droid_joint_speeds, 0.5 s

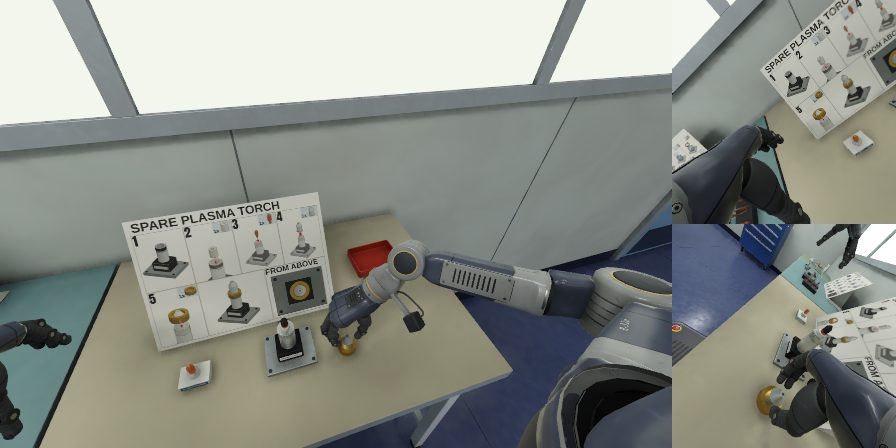R joints 60 76 -102 102 102 -55 -51, 404 -131 48, 0 1 -100, 8 100 1, 32, tips 15 24 124, 24 70 125, 6 70 125, -10 40 65, -22 39 59. L joints 84 61 -53 126 66 -101 20, 378 333 212, 0 0 -100, -100 0 0, 96, tips 15 12 123, 21 -106 124, 4 -106 125, -13 -107 122, -28 -104 102. Torso joints 541. Base. Camera 116 -23 614, 75 -21 -63, -27 -96 0

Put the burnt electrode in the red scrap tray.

[-0.09, 0.43, 0.41, 0.16, 0.29, -0.15, 0.45, 0.67, 0.000, 0.000, 0.000, 0.000, 0.000, 0.000, 0.000, 0.000, 0.000, 0.000, 0.000, 0.000, 0.000, 0.000, 0.000, 0.00, 0.00, 0.00, 0.00, 0.00, 0.00, 0.00, 0.00, 0.000, 0.000, 0.000, 0.000, 0.000, 0.000, 0.000, 0.000, 0.000, 0.000, 0.000, 0.000, 0.000, 0.000, 0.000, -0.001, 0.000, 0.000, 0.000]
